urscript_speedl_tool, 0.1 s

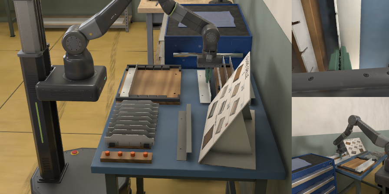R 273 817 1771, 0 100 0, -100 0 7, 2. Base. Camera 853, -1 45 89, 100 3 0

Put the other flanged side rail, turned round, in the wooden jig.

speedl(in_tool([-0.014, 0.038, -0.153, -0.07, -0.01, -0.35]), a=5)
rq_move(255)
set_base([0.000, 0.000, 0.00])
